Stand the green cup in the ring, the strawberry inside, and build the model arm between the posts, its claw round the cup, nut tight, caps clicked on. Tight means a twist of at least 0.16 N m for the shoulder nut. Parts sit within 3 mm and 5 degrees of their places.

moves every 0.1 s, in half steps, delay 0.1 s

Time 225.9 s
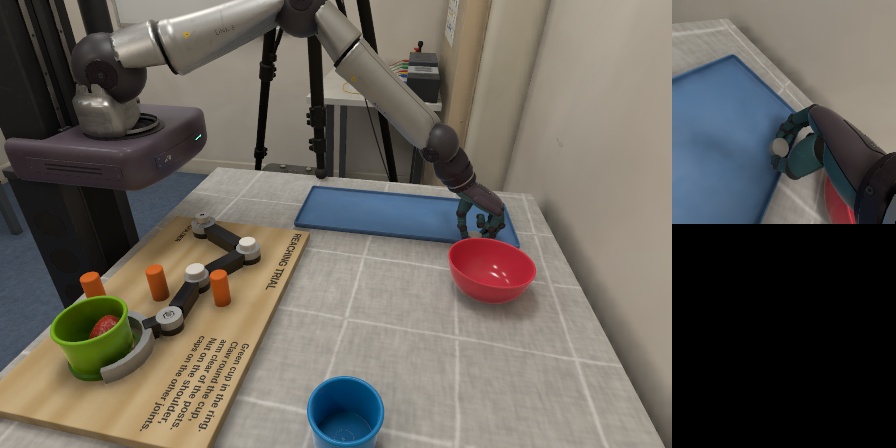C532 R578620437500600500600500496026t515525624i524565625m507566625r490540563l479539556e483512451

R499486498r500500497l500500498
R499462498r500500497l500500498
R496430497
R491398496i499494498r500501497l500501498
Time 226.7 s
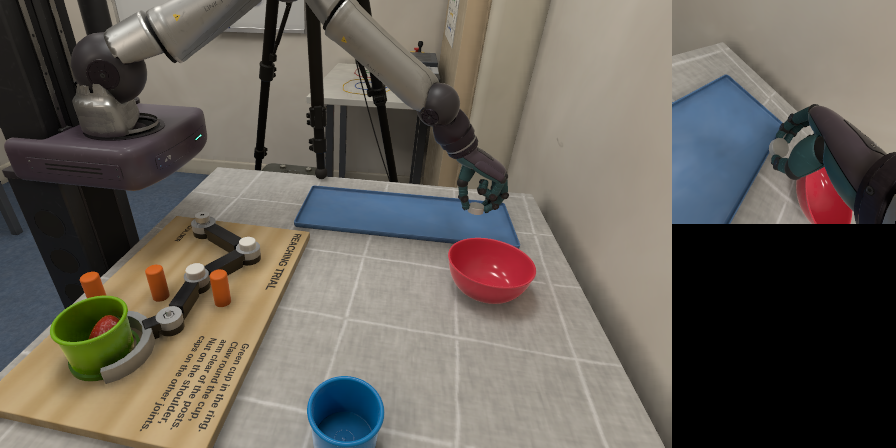C532 R573599435500600499600499496026t515525624i524565625m507565625r491541557l479541552e477498453

R381460437t501515497i499492498m499493498r499501499l500501499
R373482435t501517496r500502499
R372492436501500502500
R372498436t501516496i499491498m500492497
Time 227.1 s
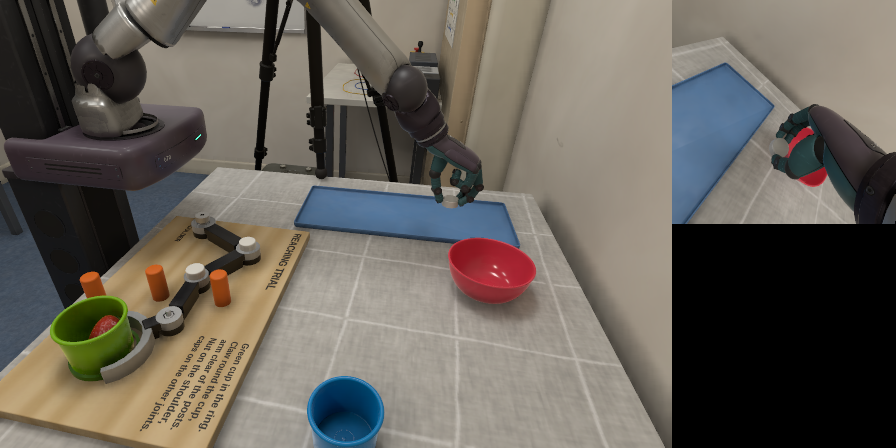C532 R555592425501600500600499496025t515526624i524565625m506566625r490543556l478542551e467480441

R372498437
R375498438
R379498441
R378498439
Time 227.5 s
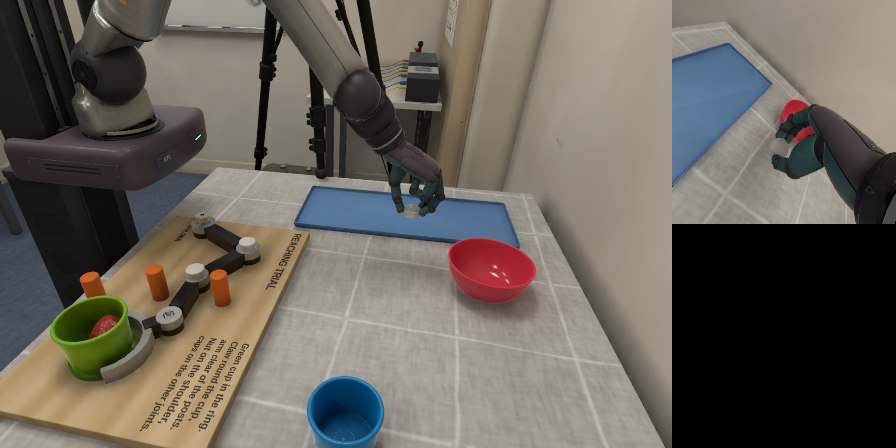C532 R534592414500600500600500496025t515526624i524565626m506565625r490543556l478542551e455470415

R375498438
R372496436
R372498436
R371498434
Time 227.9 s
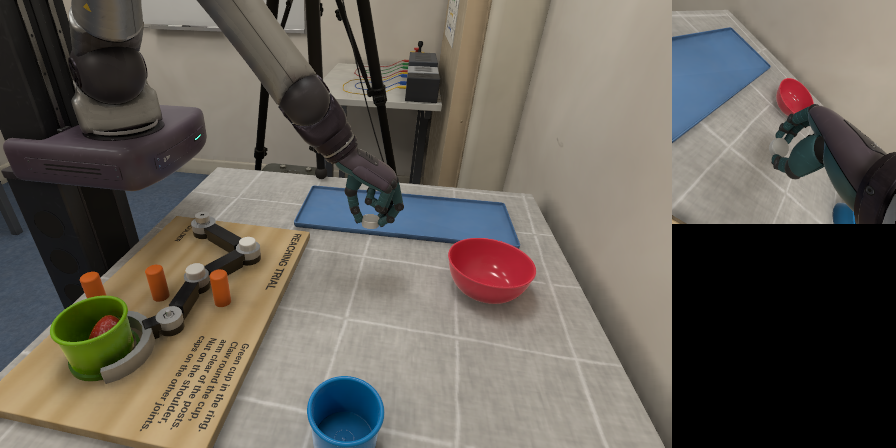C532 R514592404500600500600500496025t515526624i524565626m506565625r490543556l478542551e438469393

R371500434
R369500435
R370500437
R370500437t502512497i498493498m500494498
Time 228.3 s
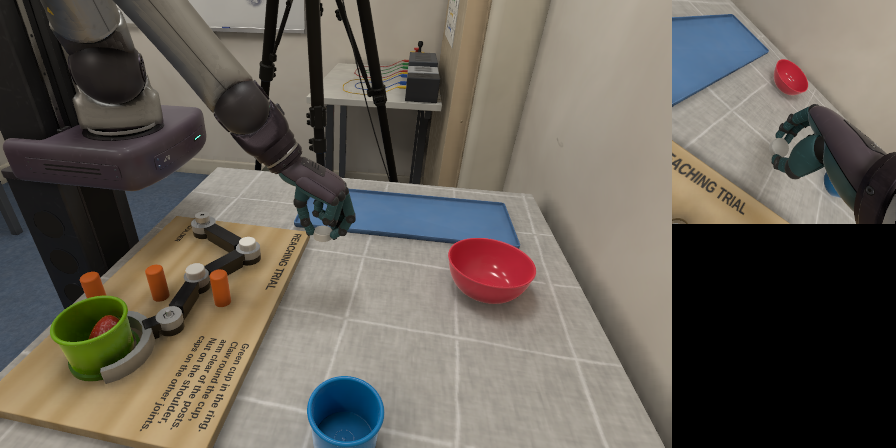C532 R493592393500600500600500496025t515526624i525565626m506565625r490543556l478542551e417469382

R370500437t502511498i498494498m500495498
R370500437t502512497i498493498
R370500437t501513497m500494498
R372500436t501514497
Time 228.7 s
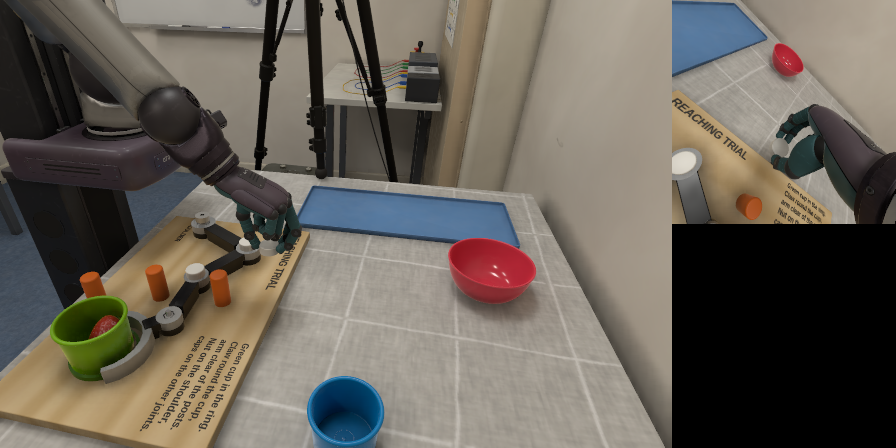C532 R469592381500600500600500496025t515525624i523565625m506565625r490543556l478542551e388470379

R375500438
R385502444i499492498e410502540
R398504451t501516495i499491497m500493497e456484545
R409510454e492476536
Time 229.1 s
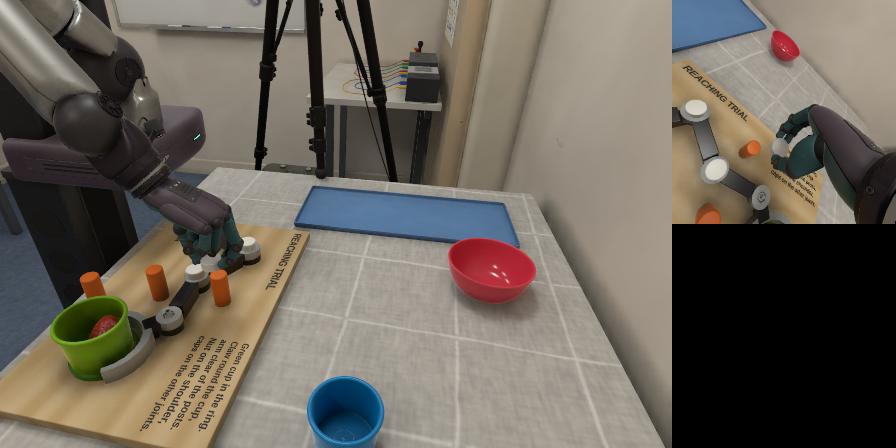C532 R452592372500600500600500496025t515525624i524565625m506565625r490543556l478542551e373471383

R416520455e505484522
R429532461t501516496e504500498
R449544473e497520477
R472544486e495526466
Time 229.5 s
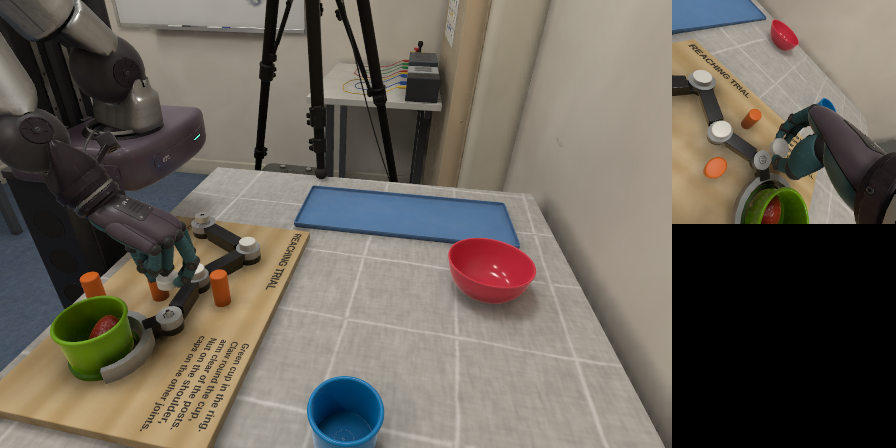C532 R438596365500600500600500496025t515525624i524564625m506565625r490543556l478542551e371469387

R488532495e497522474
Re500510487
hold
hold
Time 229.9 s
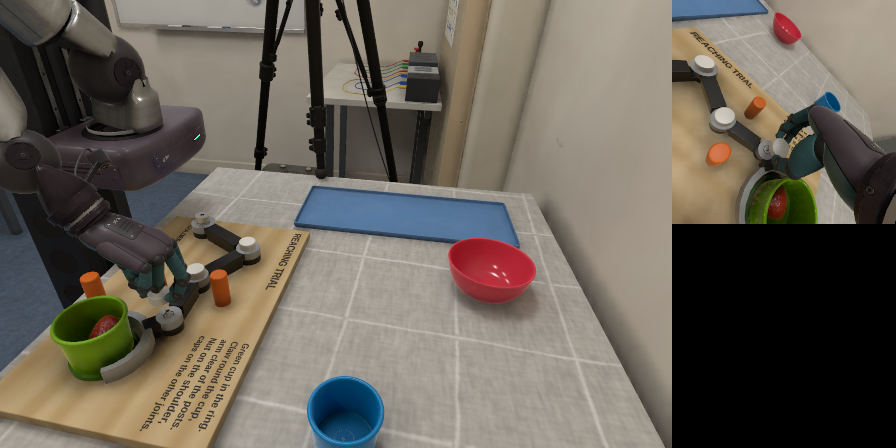C532 R436601364500600500600500496025t515525624i524564625m506565625r490543556l478542551e370473383

hold
hold
hold
R502500504
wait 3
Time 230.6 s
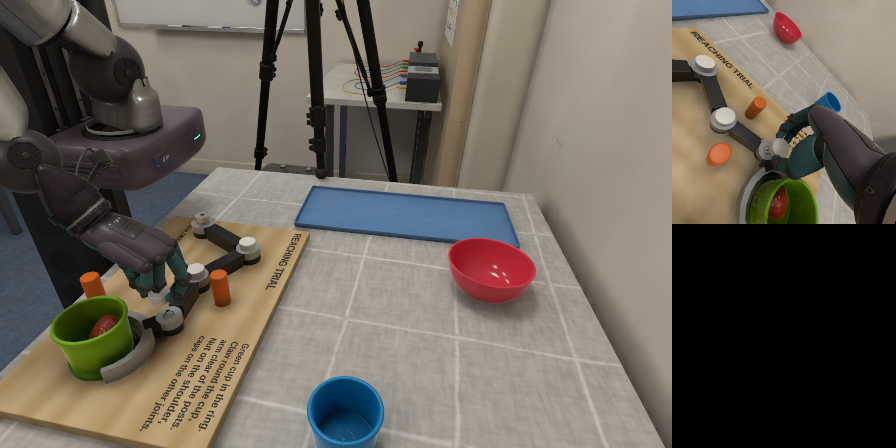C532 R436601364500600500600500496025t515525624i524564625m506565625r490543556l478542551e370473383

R505512504e502508487
R507524505e504518477
R507530505e500526470
R505528504e495528473
R501518502e492520481
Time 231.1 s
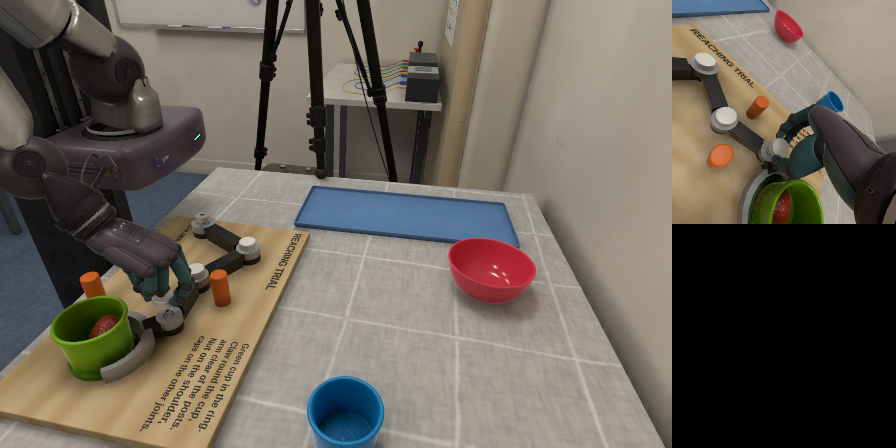C532 R437604365500600500600500496025t515525624i524564625m506565625r490543556l478542551e370475380

Re495512491
hold
hold
R501500502
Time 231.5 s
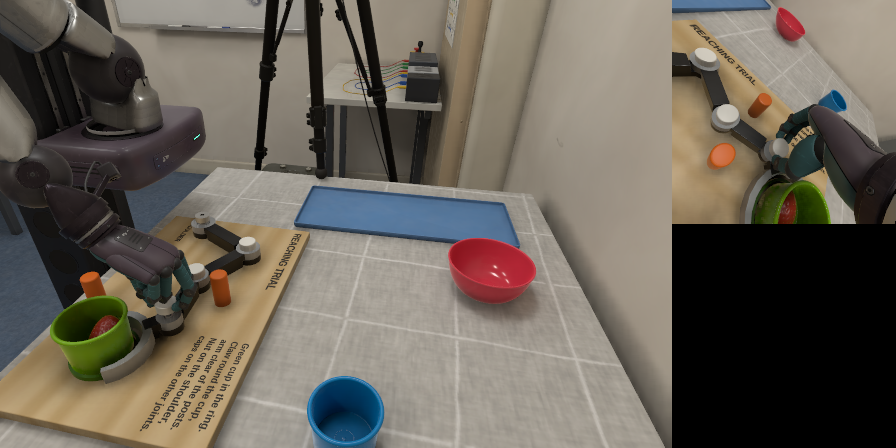C532 R437606365500600500600500496025t515525624i524564625m506565625r490543556l478542551e369478378

hold
R501500502501500502500
R500502500
R500504500t503517496m500494498
R498506501
R499506503
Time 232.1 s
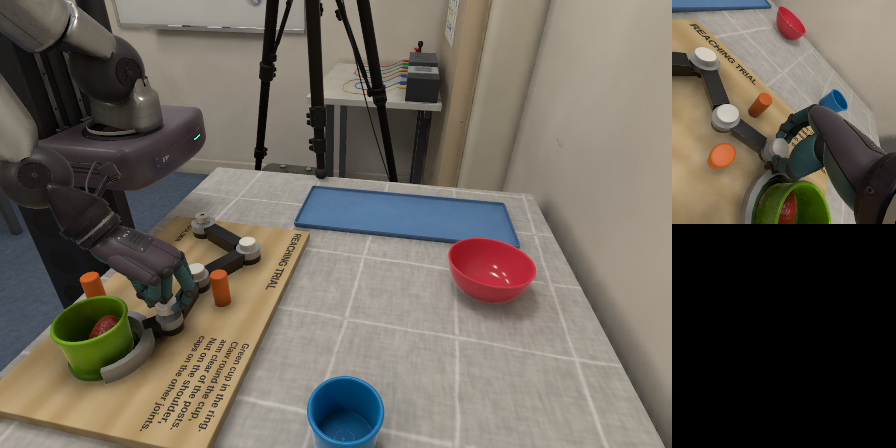C532 R437607365499600500600501496025t515525624i524564625m506565625r490543556l478542551e370478378

R498508501
R501508502
R500508500
hold
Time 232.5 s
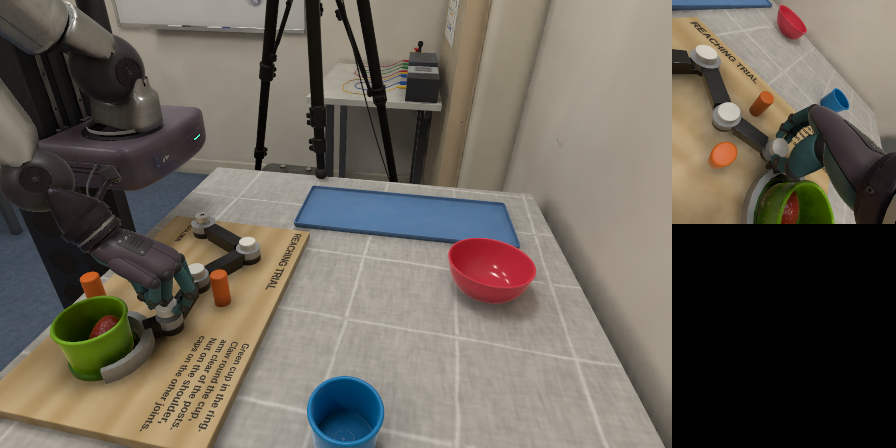C532 R437608365499600500600501496025t516525624i524565625m507565625r490543556l478542551e369479376

hold
hold
R501500502
Rt501516496
hold
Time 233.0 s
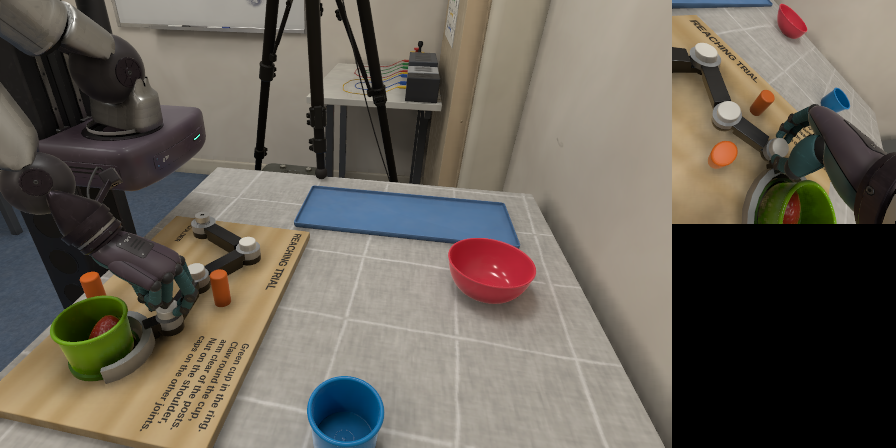C532 R437609365499600500600501496025t516525624i524565625m507565625r490543556l478542551e369480376

Rt501520494i498489496m499492497
Rt503531489i498484495m499486495r500500501
Rt504534487i497482494m499485494
R498506501t504535486i497481493m500484493
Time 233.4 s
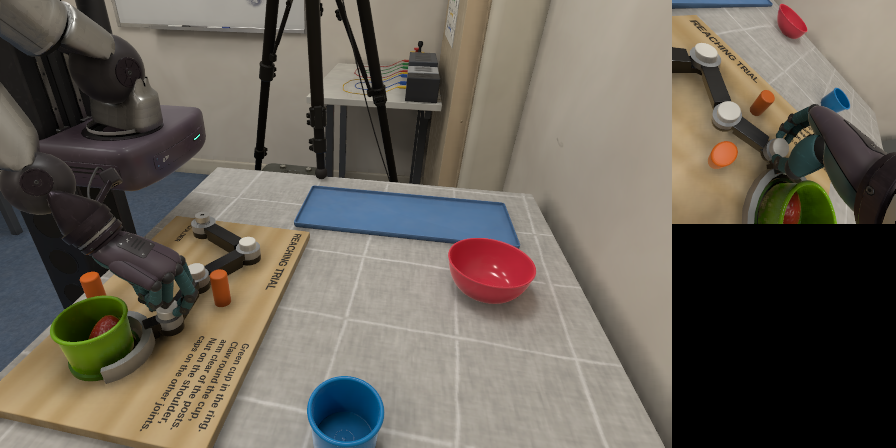C532 R437609365499600500600501496024t515526624i524564625m506565625r490543556l478542551e369480376

R498510501m500483493r500500499
R498514501
R498514501t503532488i497483494m499485494
R496518502t504535486i497481493m499483493
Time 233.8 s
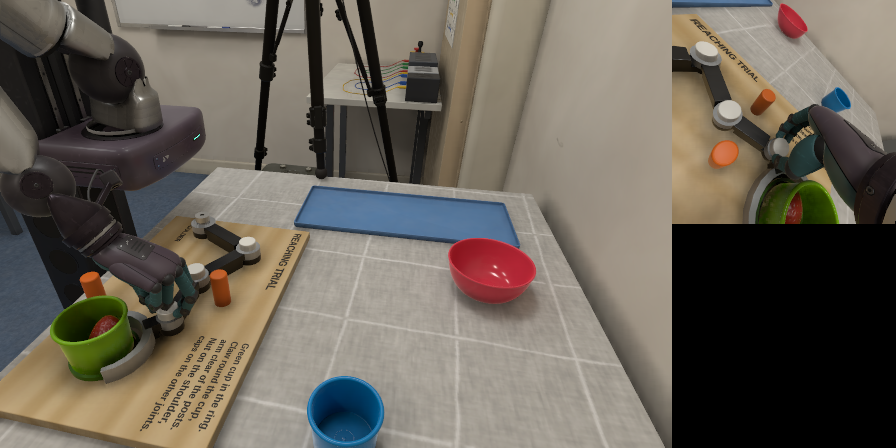C532 R437610365499600501600501496023t515526624i524564625m507565625r490543556l478542551e368481375

R496518500
R496518500
R496516500i497483494m499483493
hold
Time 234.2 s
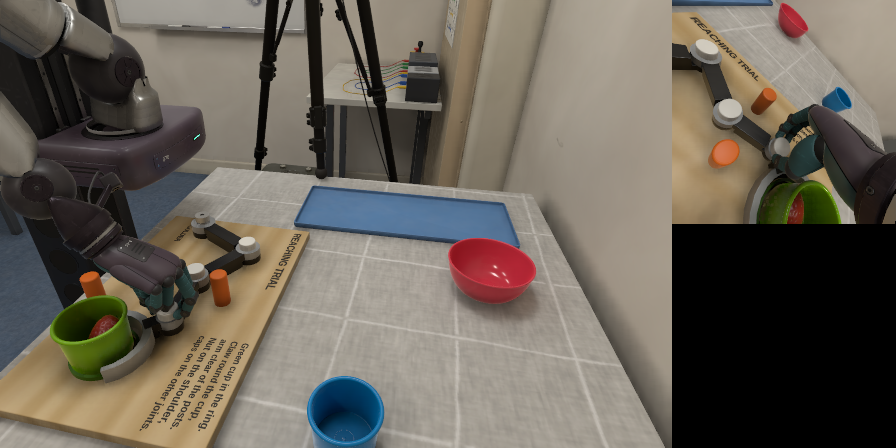C532 R436610365500600500600500496023t515526624i525563625m507565625r490543556l478542551e367482375

hold
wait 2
R500508500t502519495i498491498m499491497
R502502499t500501500i500500501m500499500
R504500498t500498500i500502500m500502500
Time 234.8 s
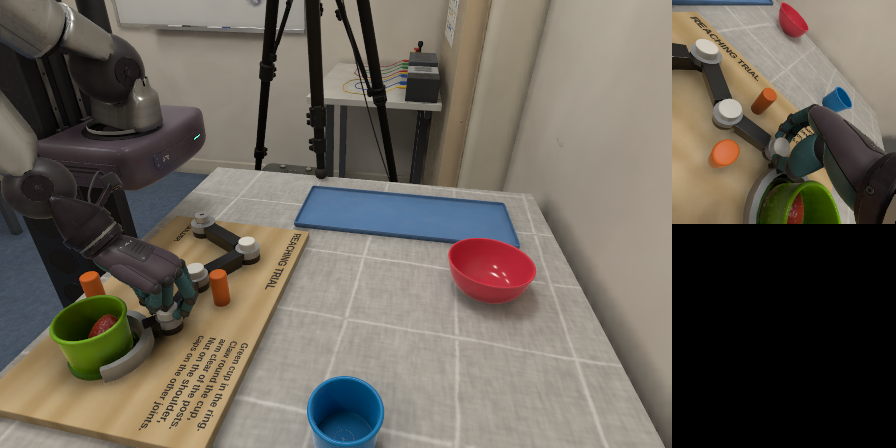C532 R436610365499600500600501496024t515525624i525564625m506565625r490543556l478542551e367482375

Rt500497499i500504499m501504500
Rt500495499i500508499m500508500r500499502l500499501
R501500502t500496500i499508500m500508501r500497503l501497503
Ri499505501m500504501r500498506l501498505
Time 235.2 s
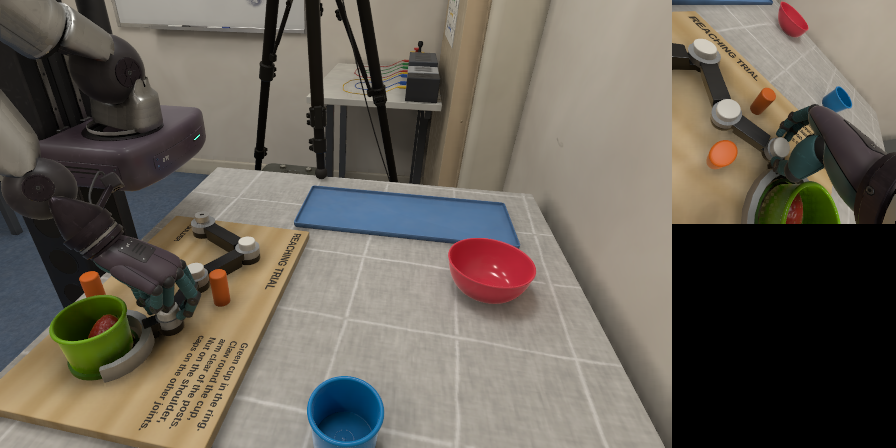C532 R437610365499600500600501496035t515521623i525570625m507571625r490542557l478541552e368482375

Rt500499501r500499504
Rt500505501i499496500m500495500r500500507l500500506
Ri500494500m500494500l500500504
Rt500506500m500494500
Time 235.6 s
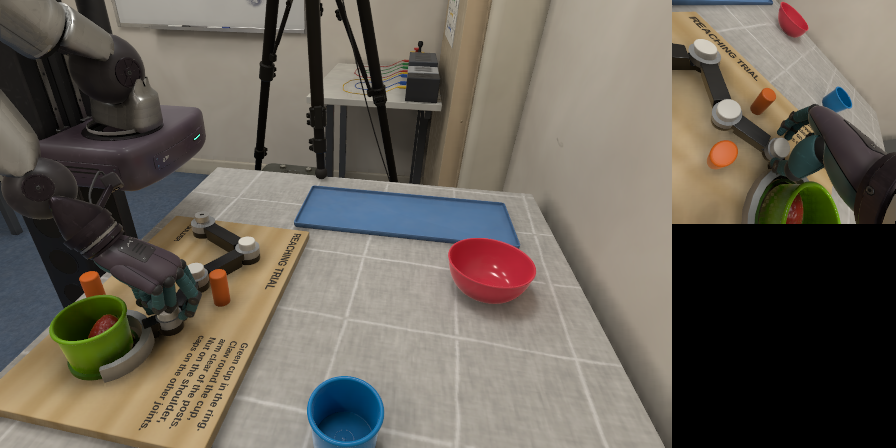C532 R437610365499600500600501496035t515522625i524571625m507571625r490540564l479539558e368482375

Rt500500499i500495500m500495500
Rt500499500i500495500m500494500
Ri500495500m500500499
R500500500i500494500
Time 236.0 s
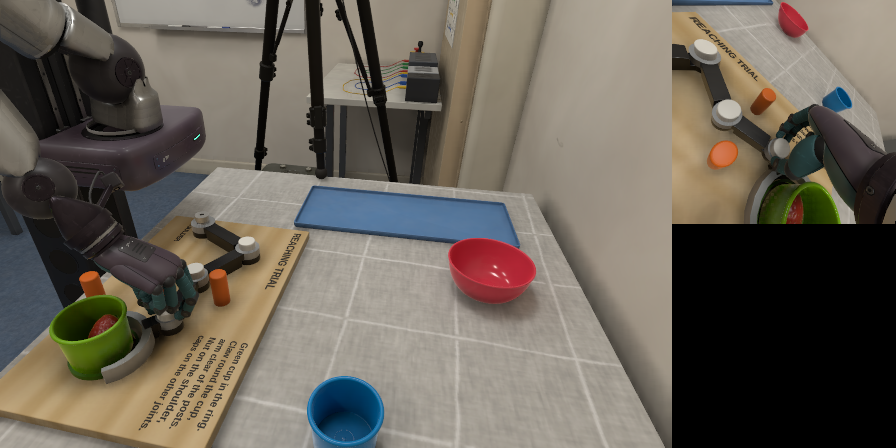C532 R437610365499600500600501496028t515522625i524564626m507565626r490540566l479539559e367482375

Rt500502500i500499500m499499500
Rt500508499i499497499m499495500r500500499
Rt500512497i499496498m500493498r500500497l500500497
Rt500513497i499494498m500494498l501500497
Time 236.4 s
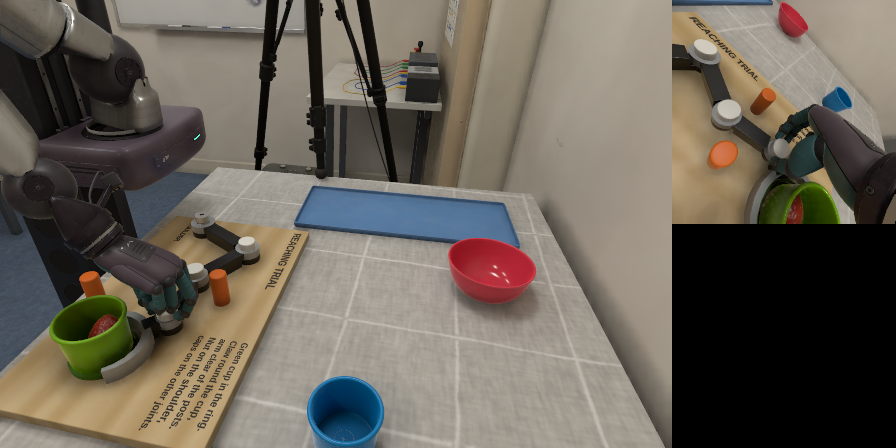C532 R437610365499600500600501496027t515523625i524563626m506565626r490540566l479539559e368482375

Rt500513497m500493497r500500497
Rr500500497l501501498
Rl500500498
Rr500500497l500500498
Rr500500497l500500498
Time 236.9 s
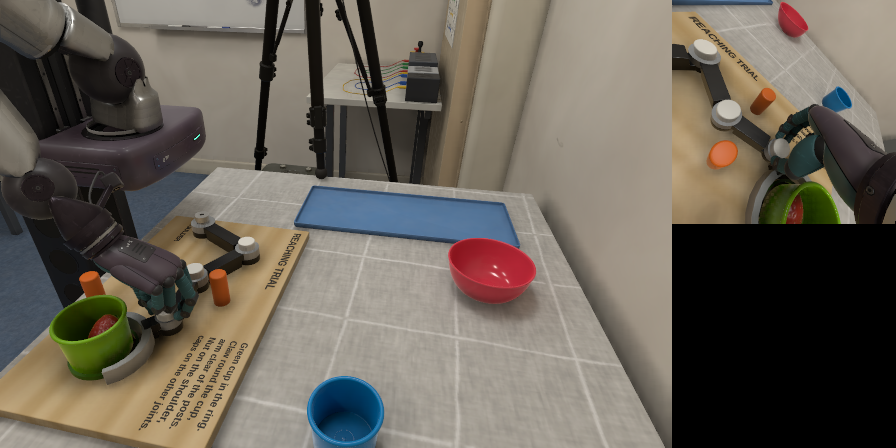C532 R437610365499600500600501496026t516523624i524563625m506565626r490540561l479540555e367482375

R498500501
R496500502r500501497l500501498
hold
R496500502
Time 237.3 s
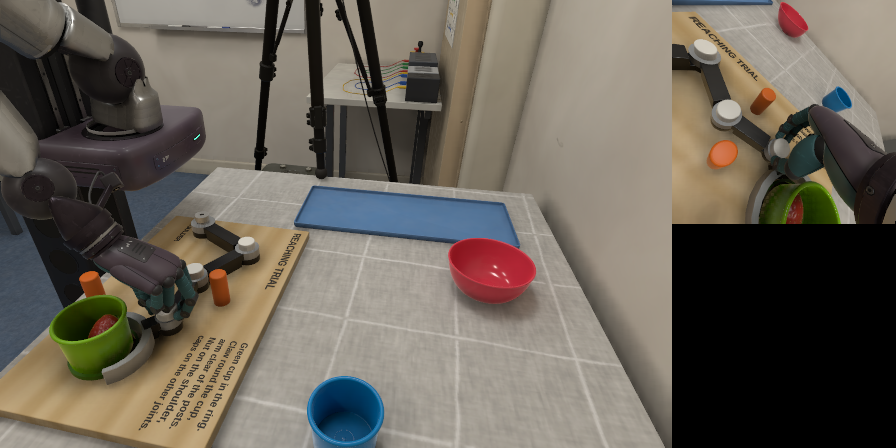C532 R437610365499600500600501496026t516523624i524563625m506565626r491540558l479540553e367482375

Rm500492497r499501499l500501499
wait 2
Rt500506499i499497499m500496499
Rt499500500i499500500m499500500r501500500
Rt500498500i500502500m500502500
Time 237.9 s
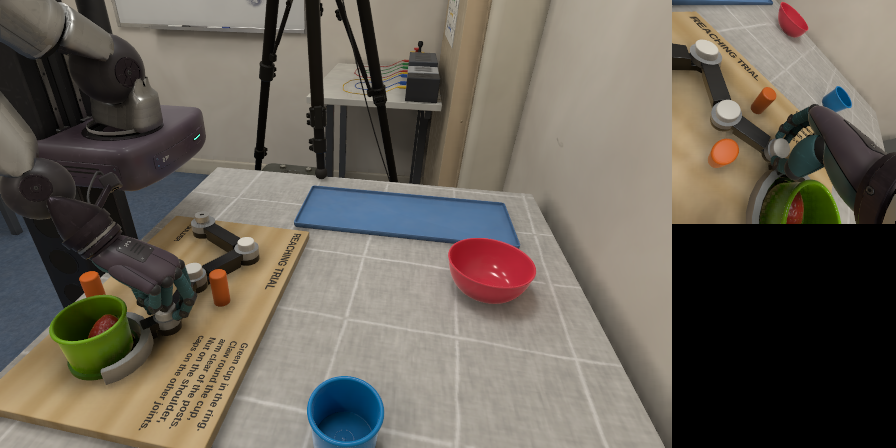C532 R436610365499600500600501496026t516523624i524563625m506565626r490542556l478541551e367482375

Rt500496500i500504500m500505500
Rt500495500i500510500m500508500r500499502l500499502
Rt500498500i500508500m500506500r500497503l501498503
Rt500501500r499499506l500498505
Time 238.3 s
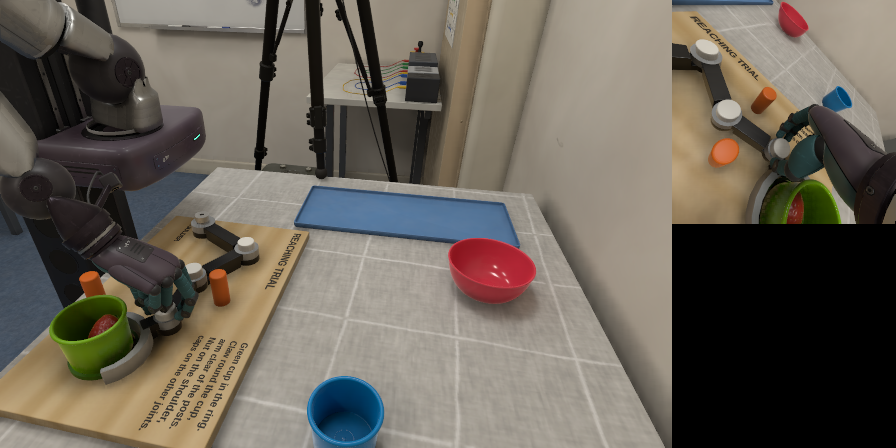C532 R436610365499600500600501496035t515519625i524568626m506570626r491541557l478541552e367482375

Rr499500504l500500504
Rt500502500r500500503l500500502
Rr500500502l500500502
Rr500500502
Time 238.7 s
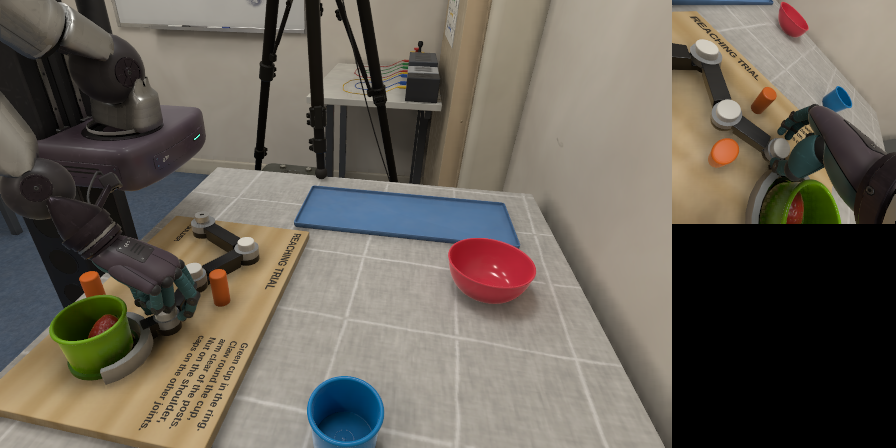C532 R436610365499600500600501496038t515521625i524573625m506573626r490540563l478540557e367482375

Rr500500502l500500502
Rr500500502
Rl501500501
R500496500t500499500i500501500
R501478502
R499456503500498500500
R501434511500488500500e566416555
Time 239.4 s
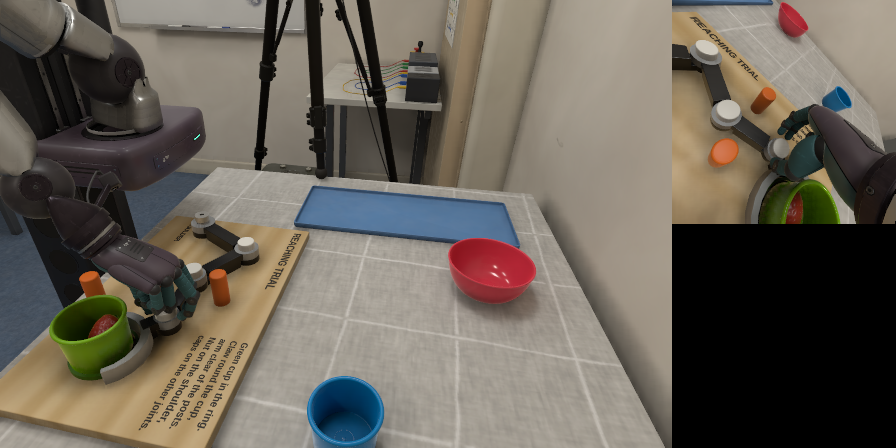C532 R436610365499600501600501496039t515520625i524574625m506573626r490540566l479539559e368481375

R502420520500474500500e596402571
R505424534500458500500e602412570
R508436548500446500500e583436560
R508458561502440499500e555462538
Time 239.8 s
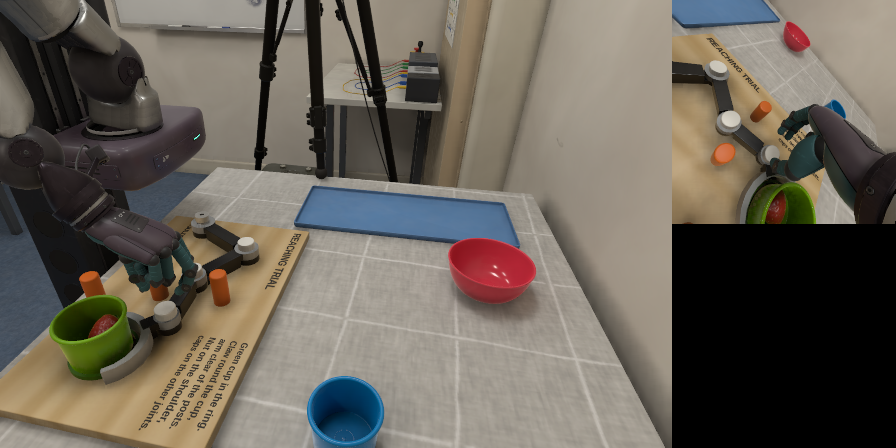C532 R436598367499600500600501508039t515520625i524574625m506573626r490540566l479539559e380467386

R507476571502438499500
R507492576502436499500
R507506576502436499500
R509522570500436500500
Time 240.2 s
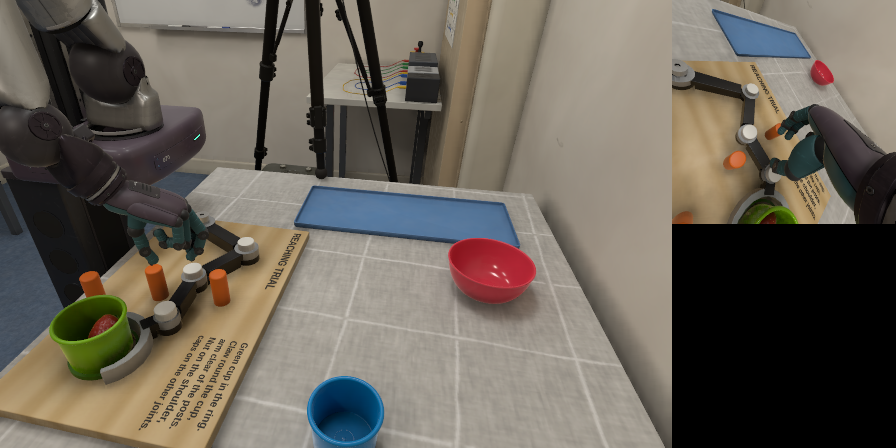C532 R438593378500600500591500541039t515520625i524574625m506573626r490540566l479539559e388462391

R507536562502438499500
R504546541500448500500e517540439
R502548524500462500500
R500536509
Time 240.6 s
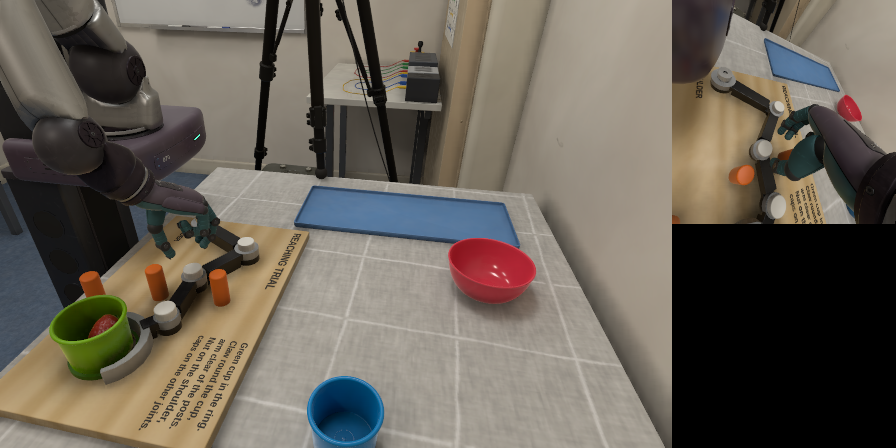C532 R439598388500600500571500570039t515520625i524574625m506573626r490540566l479539559e391466384

hold
R500506500500498500500
hold
hold
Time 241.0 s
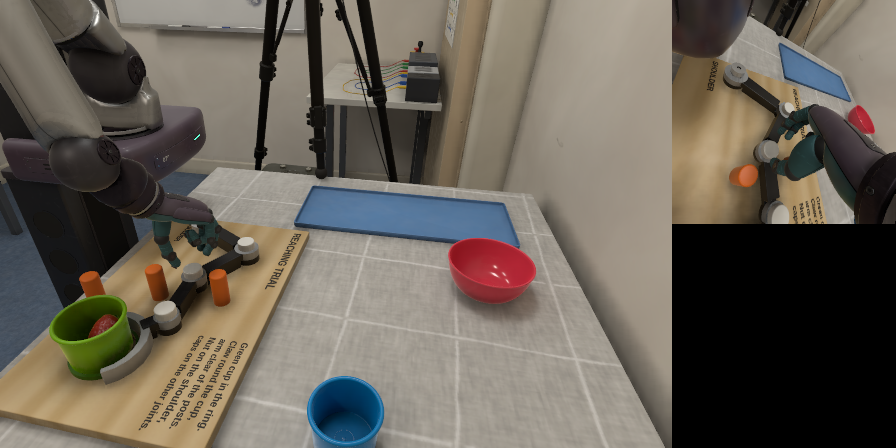C532 R439602389500600500564500577039t515520625i524574625m506573626r490540566l479539559e392470379

R499514503
R497528504
R496540502
R498538501
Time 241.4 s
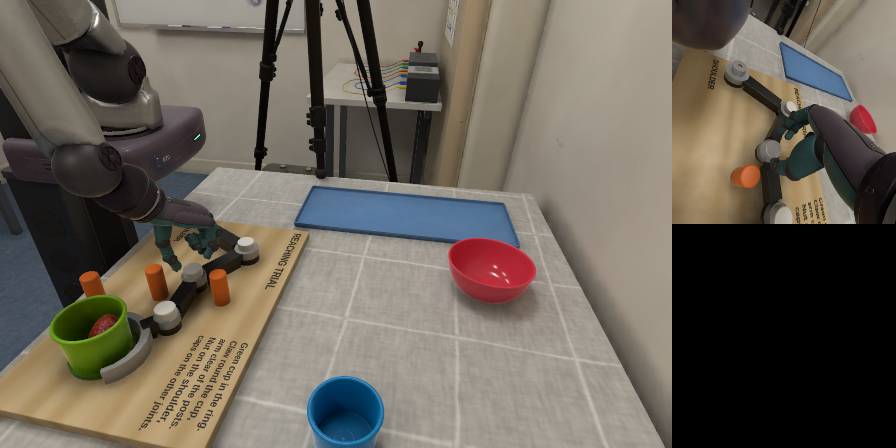C532 R439605390500600500564500577039t515520625i524574625m506573626r490540566l479539559e392471377

R498528501
hold
hold
hold
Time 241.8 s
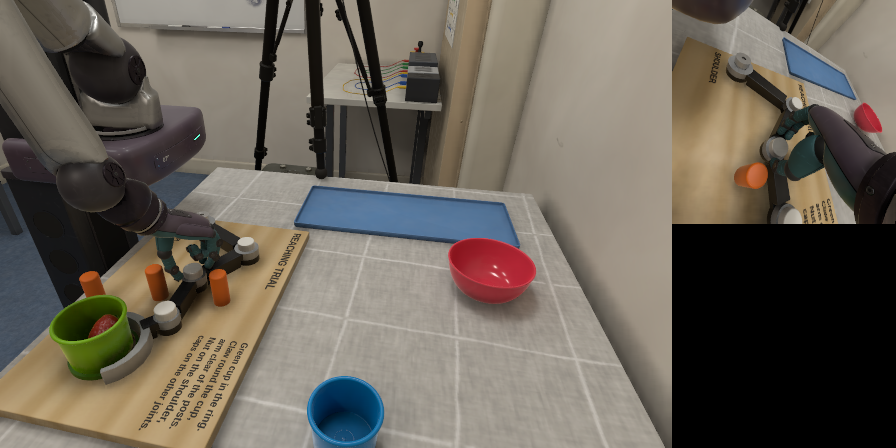C532 R439609390500600500564500577039t515520625i524574625m506573626r490540566l479539559e392476372

hold
Rt500506500i500495500m500494500
hold
Rt500505500i500495500m500494500
Rt500502500i500494500m500494500
Rt500499500m500499500
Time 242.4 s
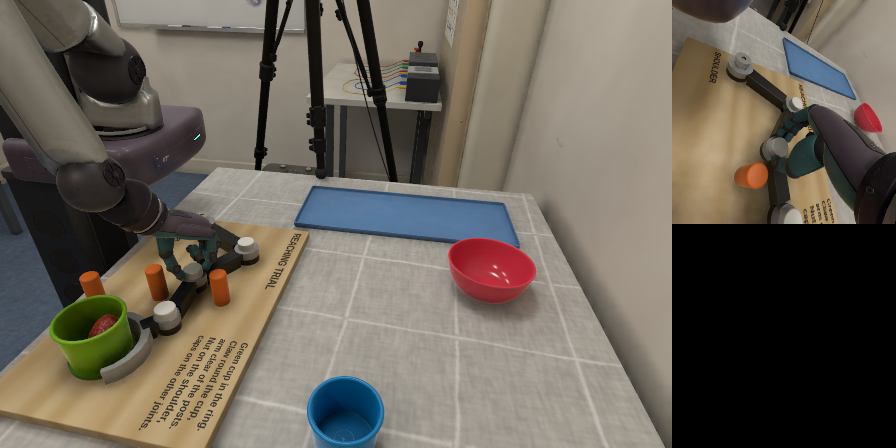C532 R438609390500600500564500577029t515525625i524569625m506568626r490540566l479539559e392476372

Ri500494500m500499499
Rt500508498i499498499m500496498
Rt501516496i499496498m500492497r500500497l500500498
hold
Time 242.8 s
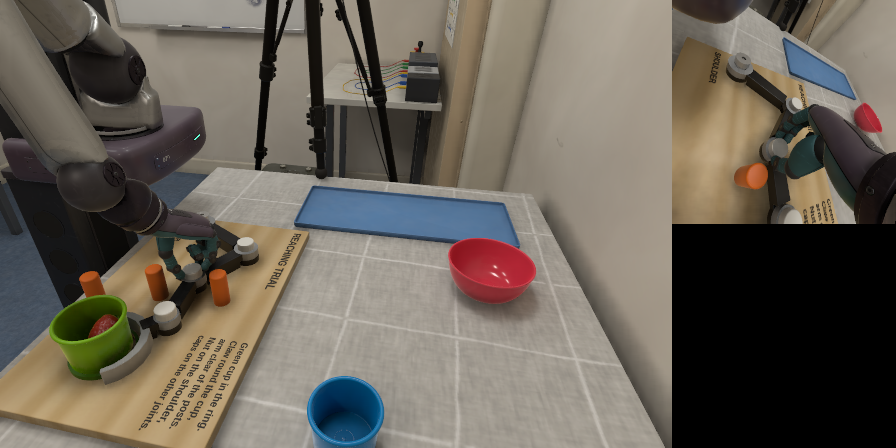C532 R439609390500600500564500577027t515524624i524566626m506566625r490540566l479539559e392476372

Ri499495499r500500497l501500497
Rt501513497r500500497
Rr500500497l501500498
Rr500500497l500500498
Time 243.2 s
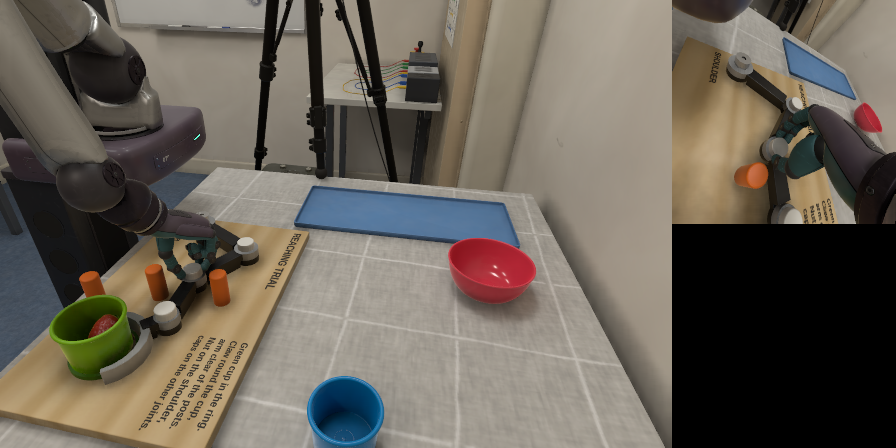C532 R438609390500600500564500577025t515526624i524566625m506565625r490540562l479540556e392476372

hold
Rr500501497l500500498
hold
R500498500l500501498
R501498497
Ri499494498r499501499
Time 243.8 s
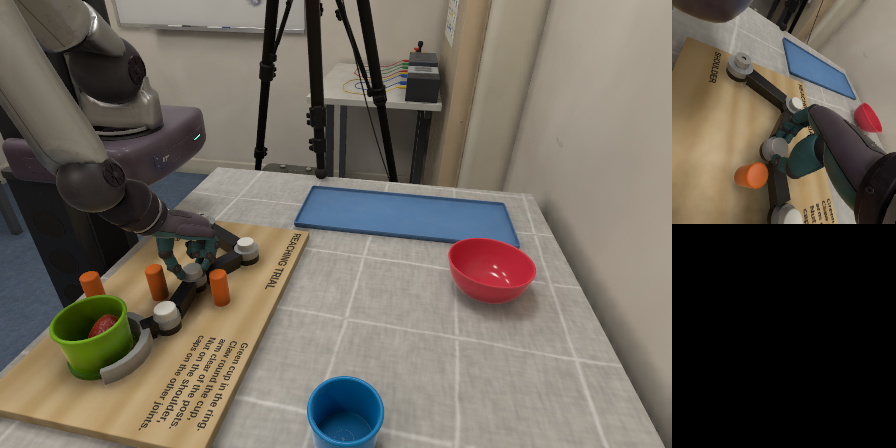C532 R438609390500600500564500577025t515525624i524566626m506565625r491540558l479540553e392476372

R501500497
R499500498r500501499l500501499
hold
hold
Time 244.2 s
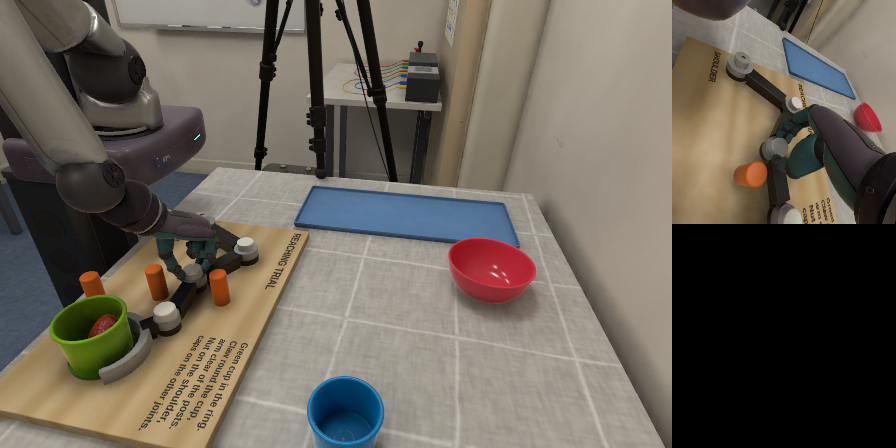C532 R439609389500600500564500577025t515526624i524566625m506566625r490541557l478541552e392476372

Rr499502499
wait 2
Rt501506499i500497499m500496499r501500500
Rt500499500i500499500m500499500r501499500
Rt500498500i500502500m500502500r500499500
Rt500496500i500504500m500504500
Rt500496500i500505500m500505500
Rt500498500i500504500m500505500r500500502l500499501
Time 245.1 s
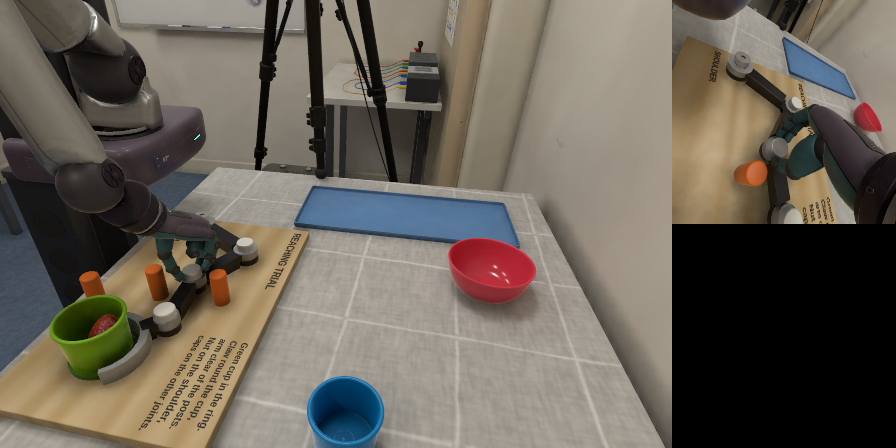C532 R439609389500600500564500577030t515523624i524568625m506568626r490542556l478542551e392476372

Rr500499504
Ri500501500l501498505
Rr500499506l501499504
hold
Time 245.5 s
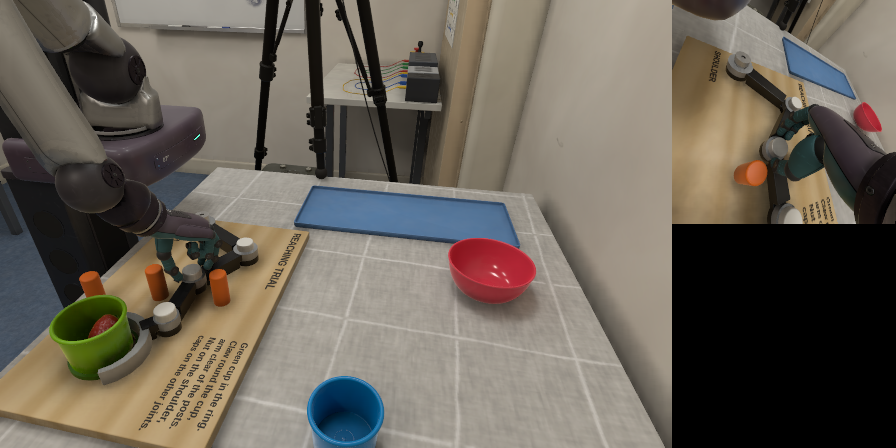C532 R439609389500600500564500577037t515521624i524572625m506573626r490541559l478540553e392476372

Ri500501500r500499504l500500502
Rr500500502
Rr500500502l500500502
hold
R501496502l500500502
